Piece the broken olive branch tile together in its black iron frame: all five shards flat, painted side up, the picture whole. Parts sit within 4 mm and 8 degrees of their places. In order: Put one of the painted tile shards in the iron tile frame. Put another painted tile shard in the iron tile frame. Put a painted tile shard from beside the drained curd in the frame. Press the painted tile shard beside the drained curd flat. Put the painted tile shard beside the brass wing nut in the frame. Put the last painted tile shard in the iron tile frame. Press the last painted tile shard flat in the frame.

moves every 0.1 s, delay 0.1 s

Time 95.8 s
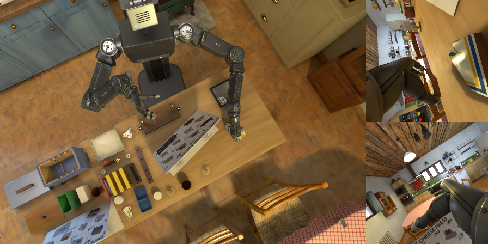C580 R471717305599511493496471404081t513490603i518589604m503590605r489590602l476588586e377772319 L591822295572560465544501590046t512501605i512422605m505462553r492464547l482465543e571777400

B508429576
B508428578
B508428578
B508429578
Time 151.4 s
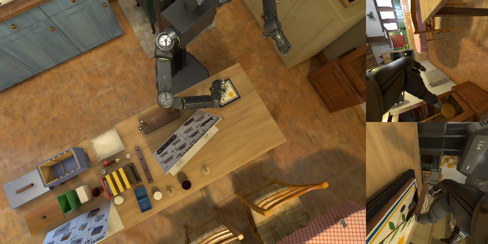C580 R566825369568565535454500589034t513507605i513570605m506537553r492536548l482535543e476779331 L666802420576564511486500599054t512507604i512415605m505464562r492466555l482467550e620768513

hold
R499502501499500500500
R499506501498500501500
R499509501
R499510501
R499509500
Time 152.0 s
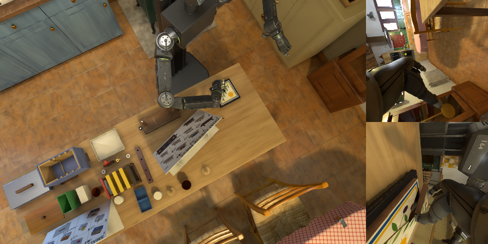C580 R566827369567566534454500589034t513507605i513570605m506537553r492536548l482535543e477780331 L666802421576564511486500599054t512507604i512415605m505464562r492466555l482467550e620768513

R499506500
R499503500
hold
hold
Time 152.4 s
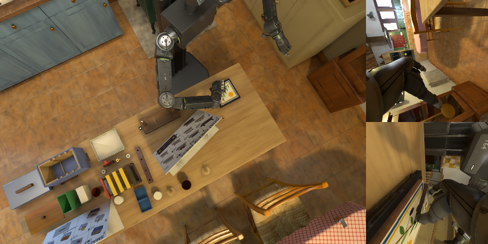C580 R566829369567566534454501589034t513507605i513570605m506537553r492536548l482535543e477781331 L666802420576564511486500599054t512507604i512415605m505464562r492466555l482467550e620768513

hold
Rt500512499i501489499
Rt501500500i500499500
Rt500499500i500501500
Rt500498500i500501500
Rt500498500i500502500
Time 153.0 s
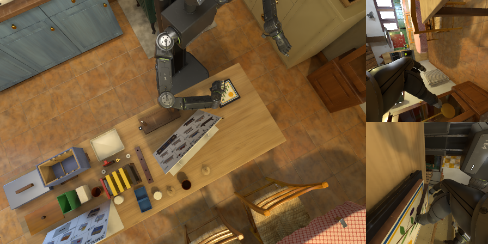C580 R566829369567566534454501589038t514505605i513572605m506537553r492536548l482535543e477781331 L666802420576564511486500599054t512507604i512415605m505464562r492466555l482467550e620768513

Rt500498500i500502500
Rt500496500i500505500m500499503r500500501l500499502
Rt499497500i500504500m500499506r500499505
Rt499499500m500499507l500498505
